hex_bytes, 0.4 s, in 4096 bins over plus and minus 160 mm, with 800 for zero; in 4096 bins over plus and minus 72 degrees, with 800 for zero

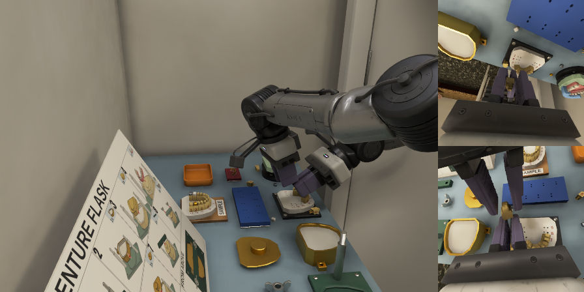R 183 424 751, -81 55 -21, -22 5 97, 7. L 147 392 743, 32 95 3, -27 6 96, 21. Base. Camera 501, 0 39 92, 100 1 0

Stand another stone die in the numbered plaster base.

800800800800800800FEC7FE7FD85A800800800EAC800800800
